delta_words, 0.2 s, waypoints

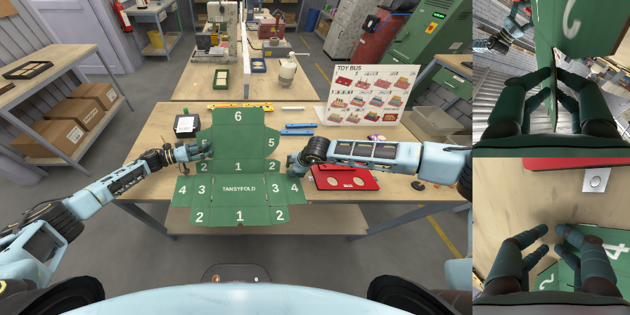R 246 573 390, -1 94 34, 1 34 -94, 9, tips 19 -12 131, 19 13 131, -19 12 132, -19 -12 131. L -111 480 428, 95 1 32, -29 49 82, 0, tips 18 7 130, 19 -6 130, -19 -7 130, -19 7 130. Base. Head 0 52. Camera 1443, 0 79 62, 100 0 0

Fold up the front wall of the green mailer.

R near 9 tipaway 0 open 1t500500500i500500500m500500500r500500500 L right 0 tipaway 0t500489495i500523485m500524485r500478487 B500500500 E500500
